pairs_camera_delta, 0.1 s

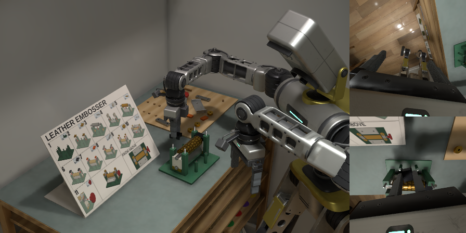R 3 56 1693, 0 86 52, 36 -48 80, 27. L 189 161 1252, 1 86 51, -32 -48 81, 110. Base. Camera 1045, -1 -86 -51

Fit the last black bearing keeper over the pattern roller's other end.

R: position x=+5 y=+1 z=-56 rotation rx=-0.4 ry=+7.9 rz=+4.8 grip=-26 | L: position x=+0 y=+0 z=+0 | base forward=+0 left=+0 turn_left=+0.0
